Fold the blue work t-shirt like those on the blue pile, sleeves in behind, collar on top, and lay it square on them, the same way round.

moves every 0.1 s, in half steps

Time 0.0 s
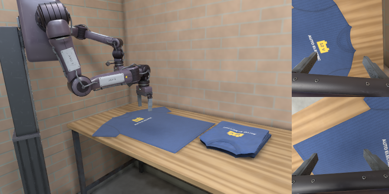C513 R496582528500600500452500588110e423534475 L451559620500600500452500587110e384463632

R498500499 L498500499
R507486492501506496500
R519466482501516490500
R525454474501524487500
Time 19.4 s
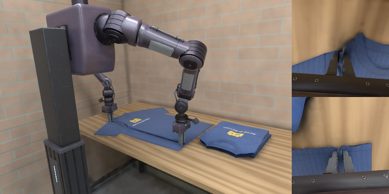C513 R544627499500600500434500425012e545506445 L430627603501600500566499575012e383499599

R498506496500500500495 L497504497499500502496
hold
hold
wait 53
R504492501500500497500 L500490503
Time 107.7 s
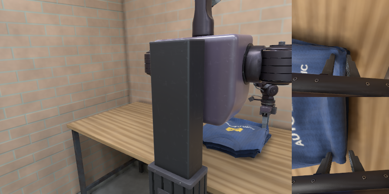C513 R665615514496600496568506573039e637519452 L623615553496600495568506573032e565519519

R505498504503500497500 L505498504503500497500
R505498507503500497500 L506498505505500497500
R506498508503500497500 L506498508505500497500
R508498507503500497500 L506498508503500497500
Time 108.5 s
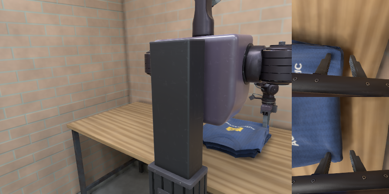C513 R668614518500600500568500574044e636519453 L626614557500600499568500573044e565519519

R503486503 L502486504501500498500
R502482501501500498500 L502484501501500498500
R500478500 L499480502
R498476499501500498503 L498476499503500500503
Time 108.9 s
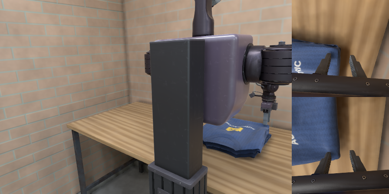C513 R669610519501600501568499574044e636516453 L627610558501600500568499573044e565517519

R497474497 L497472497
R497470495500500500512 L495470496501500498512
R494464492 L492464493
R491458489500500500512 L489456488500500500512
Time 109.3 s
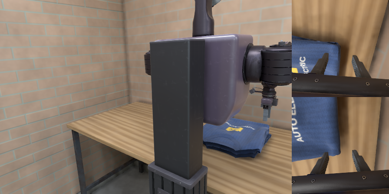C513 R669603519501600501568498574056e639511451 L627603558502600501568498573056e562511522

R488452484 L486450485
R484448481500500500508 L485450484500500500507
R484448481 L483450483
R481450479500500500507 L480450480499500502507
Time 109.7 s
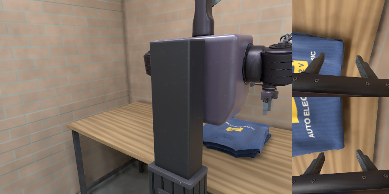C513 R666592516501600501568498574076e644501445 L624592554502600502568498573075e556503527

R478450476 L476448476e472462510
R474448472500500500506 L474448472500500500507e465458512
R471446469 L469448468e463462513
R468446467499500502506 L466446466497498500506e464458508
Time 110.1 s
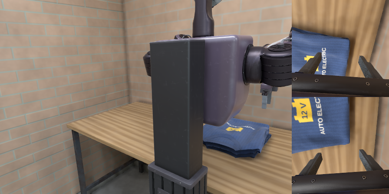C513 R661580510502600502568498574089e648492437 L619581549501600502568498573089e547493530

R466450463 L463448463e462454504
R462448462499500502505e506456463 L462448462500500500505e460450500
R460448457e500450463 L459450459e460452497
R460448457499498502504e496448462 L457450458499500502504e461450493
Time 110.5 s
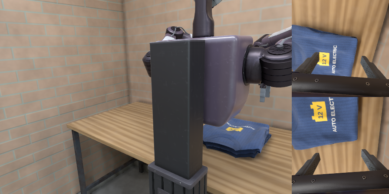C513 R653569502501600501568498574100e650482428 L610569541502600501568498574100e537482530

R459452456e496456462 L457452458e461458493
R457454458499500502504e496460462 L457452458499498502503e460462492
R459454459e492460464 L459454456e459462489
R459454459e485456463 L459456456499500502503e462458483
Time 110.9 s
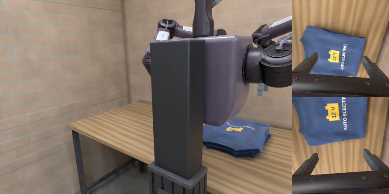C513 R644558493501600500567499574108e649472419 L601558531501600501567499574107e527473528

R460458460e488464465 L459458459e463466484
R466464463e494478471 L463464463e465478491
R480480477499498502500 L479480479
L492494493
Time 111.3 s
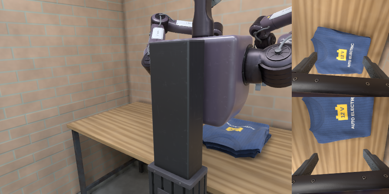C513 R637551485500600500567500575108e648466412 L594551524501600500567499574110e520468526

hold
hold
R497500497
hold
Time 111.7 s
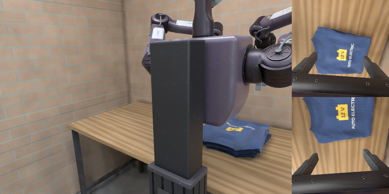C513 R637551486500600500566500575108e648466412 L594551524500600500567500574110e520468526

hold
hold
hold
hold
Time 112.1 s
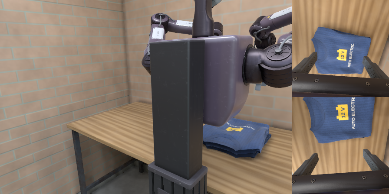C513 R637551486500600500566500575108e648467412 L594551524500600500567500574110e520468526

hold
hold
hold
hold
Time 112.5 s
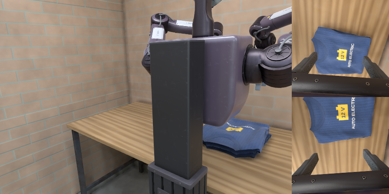C513 R637551486500600500566500575108e648467412 L594551524500600500567500574110e520468526

hold
hold
hold
hold
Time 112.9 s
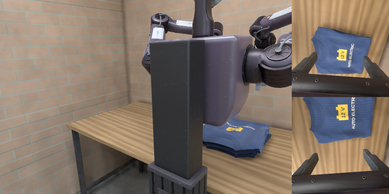C513 R637551486500600500566500575108e648467412 L594551524500600500567500574110e520468526

done
